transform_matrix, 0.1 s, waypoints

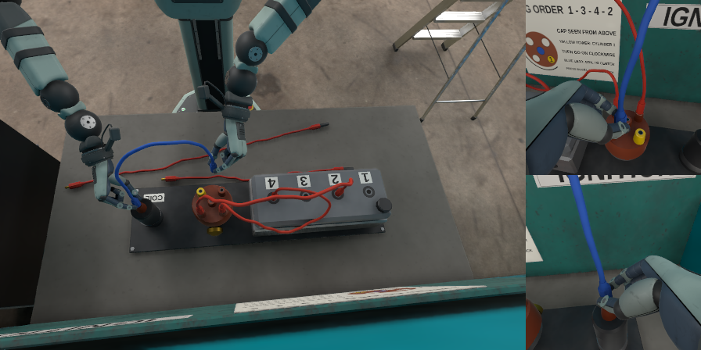R 679 -164 157, 35 70 -62, 90 -44 2, 2, tips 13 31 104, 14 51 106, 5 38 52, -9 36 47. L 620 29 212, 39 -65 -65, -86 -51 0, 2, tips 12 -30 105, 13 -52 106, 6 -38 52, -8 -36 47. Base. Camera 896 73 829, -37 10 -92, 9 99 7
right matrix: 0.259 0.900 0.352 0.679 0.561 -0.436 0.703 -0.164 0.786 0.016 -0.618 0.157; gripper: 0.002; thumb: 0.013 0.031 0.104; index: 0.014 0.051 0.106; middle: 0.005 0.038 0.052; ring: -0.009 0.036 0.047
left matrix: 0.327 -0.862 0.388 0.620 -0.563 -0.507 -0.653 0.029 0.759 -0.004 -0.651 0.212; gripper: 0.002; thumb: 0.012 -0.030 0.105; index: 0.013 -0.052 0.106; middle: 0.006 -0.038 0.052; ring: -0.008 -0.036 0.047
base: 0.000 0.000 0.000

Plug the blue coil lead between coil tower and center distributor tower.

right matrix: 0.282 0.899 0.334 0.675 0.568 -0.437 0.697 -0.163 0.773 -0.007 -0.634 0.131; gripper: 0.000; thumb: 0.017 0.063 0.086; index: 0.020 0.018 0.086; ring: -0.009 0.035 0.047
left matrix: 0.329 -0.862 0.386 0.622 -0.563 -0.507 -0.652 0.028 0.758 -0.003 -0.652 0.211; gripper: 0.000; thumb: 0.015 -0.048 0.098; index: 0.016 -0.034 0.099; ring: -0.008 -0.035 0.047
